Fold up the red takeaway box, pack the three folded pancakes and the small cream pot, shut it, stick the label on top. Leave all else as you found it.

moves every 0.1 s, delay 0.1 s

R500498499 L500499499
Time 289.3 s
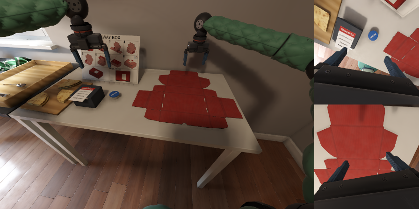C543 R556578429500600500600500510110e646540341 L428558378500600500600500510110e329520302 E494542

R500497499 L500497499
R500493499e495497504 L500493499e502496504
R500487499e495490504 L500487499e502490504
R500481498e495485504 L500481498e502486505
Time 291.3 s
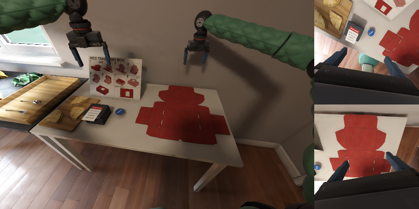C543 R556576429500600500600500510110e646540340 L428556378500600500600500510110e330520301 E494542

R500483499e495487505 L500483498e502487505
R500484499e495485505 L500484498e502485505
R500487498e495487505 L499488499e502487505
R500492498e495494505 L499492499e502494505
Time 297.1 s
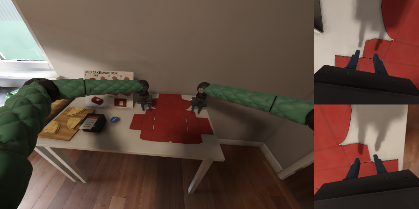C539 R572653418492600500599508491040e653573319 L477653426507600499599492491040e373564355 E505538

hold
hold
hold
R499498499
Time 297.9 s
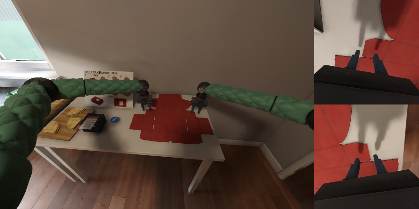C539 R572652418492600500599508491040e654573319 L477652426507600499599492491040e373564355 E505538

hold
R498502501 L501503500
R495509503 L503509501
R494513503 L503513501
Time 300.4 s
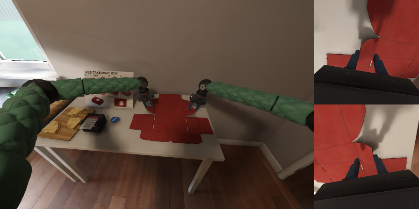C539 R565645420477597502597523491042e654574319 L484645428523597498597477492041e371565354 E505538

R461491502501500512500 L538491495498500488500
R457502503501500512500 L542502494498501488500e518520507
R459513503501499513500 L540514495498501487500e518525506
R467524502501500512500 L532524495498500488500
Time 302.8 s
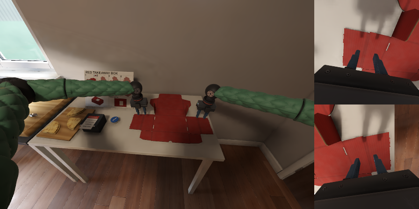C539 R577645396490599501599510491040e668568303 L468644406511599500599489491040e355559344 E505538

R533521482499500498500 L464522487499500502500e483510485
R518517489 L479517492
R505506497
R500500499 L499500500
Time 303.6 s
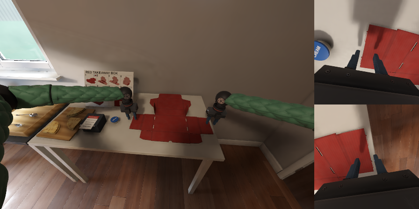C539 R591652389492600501599508491040e674569293 L453652402508600499599492491040e346561336 E505538

R499498499
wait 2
R500498499
hold
R498503499 L501503499
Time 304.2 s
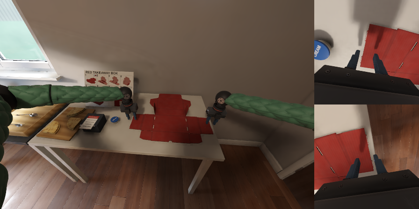C539 R591651389492600501599508491040e675569293 L453651401508600499599492491040e346561336 E505538

R496512500 L504512500
R495516501 L505516500
R495512501 L504512499
R495505500 L504505499
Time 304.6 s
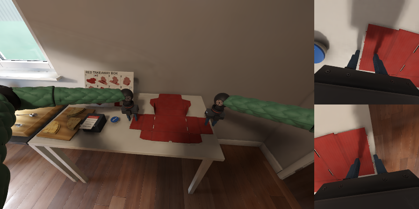C539 R590656390492600500599508491040e673571295 L454656402508600499599492491040e347563337 E505538

R495500499 L504500498501500500500
R496498499 L504499498
R497498499 L503499499
R496497500 L503498499
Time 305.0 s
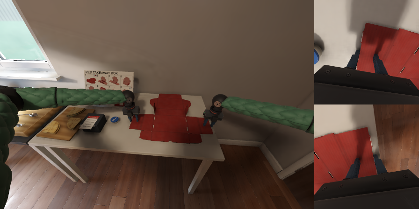C539 R588658390493600501599507491041e673572296 L456658402508600500599492491040e349564338 E505538

R496495500 L503496498
R496493499 L503494498
R495492499 L504492498
R494490499501500503500 L505489498500500497500
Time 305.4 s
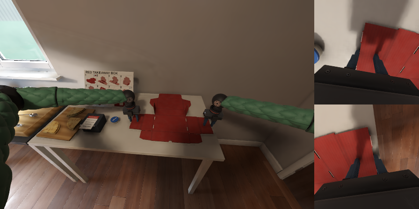C539 R588657390493600501599507491041e673572296 L456657401507600500599493491041e349564338 E505538

R493486499501499506500 L506485499499500494500e498497499
R491482499501499510500 L508482499499500490500
R489479500501500512500 L510479498499501488500
R484477500501500513500e501500498 L515477497499501487500
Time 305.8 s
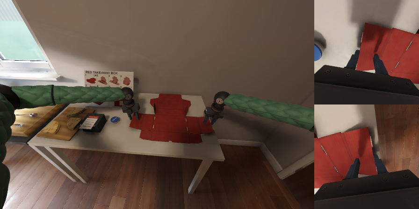C539 R587651390487599501599513491042e674571294 L457651402513599499599487492042e347562337 E505538

R477477501501500513500e499499502 L521476497499500487500
R469479502501500513500 L529479497499500487500
R467482503501500511500 L532483497499500488500
R464488502501500510500 L537488496499500490500
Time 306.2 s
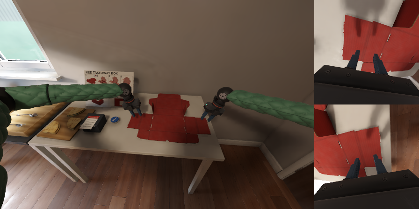C539 R578642391470595503595530491040e675570293 L465642401530595497595470492040e345563335 E505538

R463498501501500508500 L537498495499500492500e518511515
R479500500501500503500 L520500497500500497500e514503512
R508495498500500494500 L491496500501500505500
R530494496499500488500e501489501 L469494501502500512500
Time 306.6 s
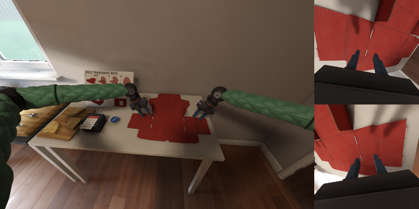C539 R565640392460592504591540492040e672573297 L479640399539592496591460492040e350565339 E505538

R537497495499500485500e501488501 L460497501502500515500
R530501485499500487500e503491497 L467500491501500513500
R514500469499500491500e506494491 L481501472500500509500
R502498457499500494500 L491499457500500506500
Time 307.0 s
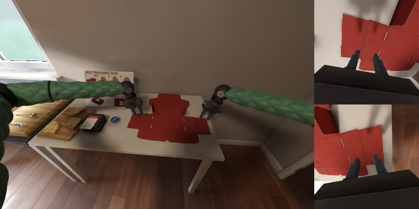C539 R579640389478598502597522491040e675568294 L465640399522598498597478491040e346559336 E505538

R498497452499500495500 L493497452501500505500
R491502457499500495500 L499502456501500505500e498498498
R481511466499500495500 L511511463500500505500e512501511
R475521477499500495500 L521521474499500505500e521511520
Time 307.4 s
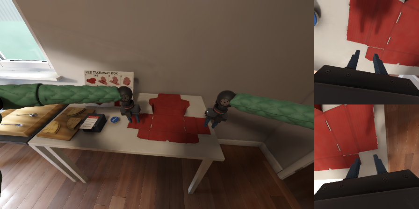C539 R578639370487599502599513491040e679566287 L462640380514599500599486491040e341557332 E505538

R473530488 L524530484499500504500e528518524
R479527494500500498500 L519527490e523515519
R490511497 L509511496
R497499497 L501500497501500500500
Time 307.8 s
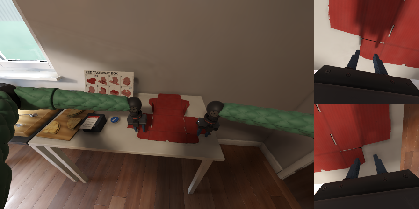C539 R567651363492600501599508491040e674571293 L471651372508600499599492491040e350562339 E505538

hold
hold
R491499500 L491499503500501500500
R483500500499502500500 L484500506500502500500
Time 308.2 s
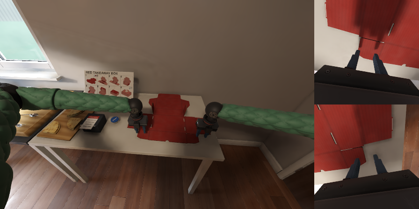C539 R567651363492600501599508491040e674572294 L472652372508600500599492491040e350562340 E505538

R487499499 L487499505
hold
R499498498
hold
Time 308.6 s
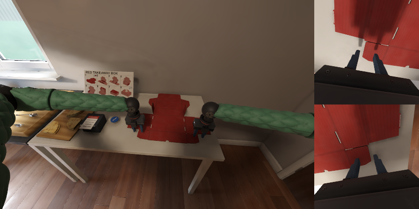C539 R563652363492600500599508489040e672573297 L468652373508600499599492489040e348562337 E505538

hold
hold
R500499500 L500500499
R500500500 L500500500
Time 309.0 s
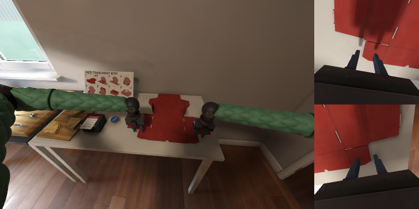C539 R562652363492600501599508489040e672573297 L467652373508600499599492490040e347562337 E505538

hold
hold
hold
R497507500 L502508499
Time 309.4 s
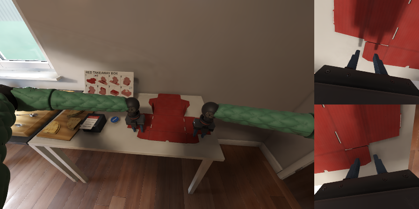C539 R562652363492600500599508489040e672573297 L468652374508600499599492490040e347562338 E505538

R495516500 L504516499500501500500
R495515500 L504515499
R496508500e494503508 L503509499
R495503499 L504503498
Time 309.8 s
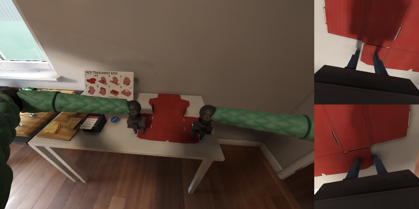C539 R561658363492600500599508489040e670576298 L469658374508600499599492489040e349565339 E505538

R495499499 L504500498
R496499499 L504499499
R497498500 L504499499
R497497500 L503497499
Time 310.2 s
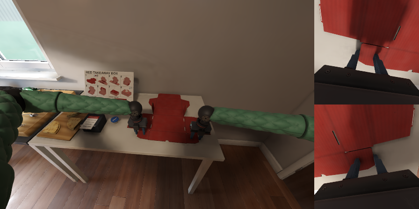C539 R559658364493600500599507489041e670576300 L470658373507600499599493489041e351566340 E505538

R497495500 L503495499
R496492499 L504493499e504496504
R495490499 L504491498500500498500
R494487500501500504500 L505487498500500495500
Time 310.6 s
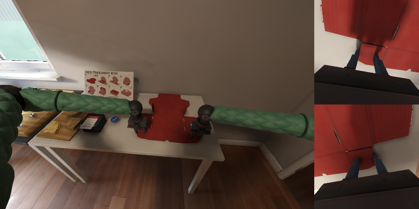C539 R559656363493600500599507489042e669575300 L471656373507600499599493489041e351564340 E505538

R493484500502500508500 L506484498499500492500
R491481500502500511500 L509481498499500489500
R488479500501500513500 L512478498499500487500
R481477501501499513500 L518477497499501487500
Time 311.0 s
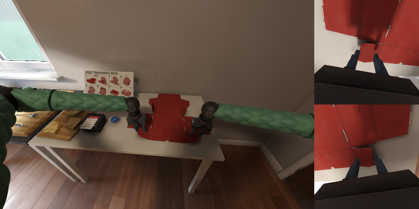C539 R558649364483599502598517489042e672574297 L472650373517599498598483490042e347563337 E505538

R475478502502499514500 L524478496498500487500
R467483502502500513500e494504508 L532483496498500487500e507504507
R461490503501500512500e490507515 L539490495499500487500
R458502504501500513500 L542502495499501487500
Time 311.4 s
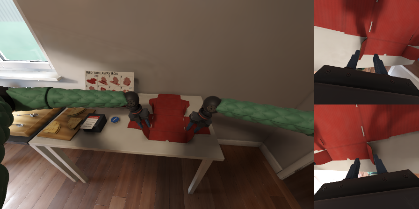C538 R548639366468595504594532490041e673573298 L482639374532595497594467490040e346562338 E505538

R459513504501500514500 L541513495498501487500
R468524503501500512500 L533524496498500488500
R475526502501500511500 L525527497499500488500
R484518499501500508500 L515518496500500491500
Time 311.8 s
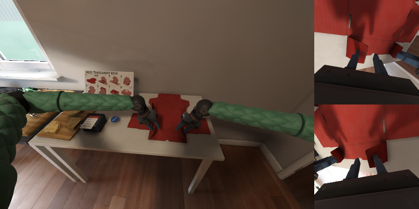C539 R533644367453588505587548490040e667579302 L497644371547588494588453491040e352569341 E505538

R491518496502500505500 L507517494
R496516496e496509502 L503516495501500498500e505511501
R500510498500500500500 L500510499e504505502
R502493500499500497500 L497494500500500502500
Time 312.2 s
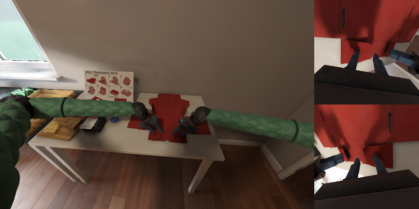C539 R530652367448585506584553491040e667585301 L500652370552585494584447490040e353576341 E505538

R506477500499500494500 L493477501500500506500
R515474498499500489500 L484474501501500512500
R524481496499500484500 L475480501502500516500
R529492495498500482500 L471491502502500518500
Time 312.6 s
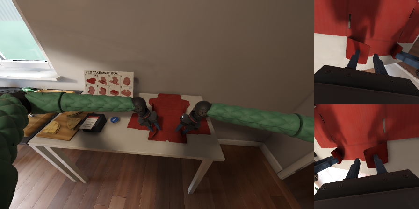C539 R535644366458591505590542490040e667580302 L495644371541591495590458490040e353570341 E505538

R528499495500500482500 L471500502504499518500e508481508
R519502496510502484500 L480503500513498513500
R508501496521503488500 L492501497523497507500
R502500494526503490500e500503499 L497499494528497504500
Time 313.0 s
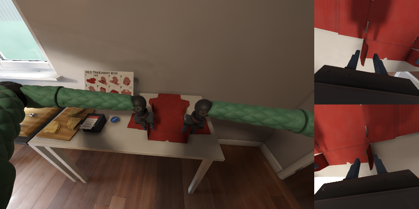C539 R544644365481597514597520490040e667574303 L485644371521597509597480488040e353562342 E505538

R500500494527503491500e499508500 L498499494528497503500
R500500495527503492500e497514500 L498500495528497502500
R501500495527503492500e494519501 L498500496528497502500
R501500495528503491500 L499500496529497502500
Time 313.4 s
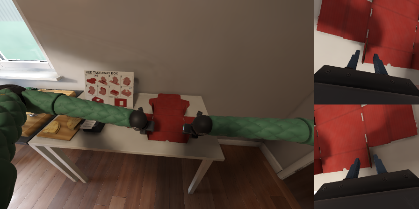C539 R545644363495585552599511492040e668577303 L485644370516585549598489486040e354565343 E505538

R500500495527503491500 L499500496529497503500
R500500495527503492500e488528506 L498501495529497503500e516528506
R500499495525503492500e488525506 L498500494526497502500e517526507
R500499496517502495500e491517504 L499499496517498501500e512518504
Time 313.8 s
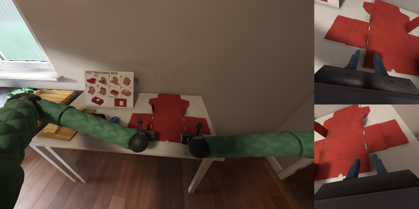C539 R545644361507559581599502490040e664587304 L484645368511558580599498488040e359576345 E505538

L499499498
R500499499
hold
R500499499500500500460 L500499499500500500460
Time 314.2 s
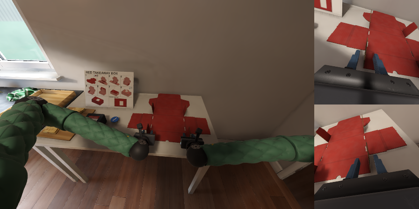C539 R545645361509550586599500489040e662592305 L484645368510550586599500489040e361581346 E505538

hold
hold
hold
hold
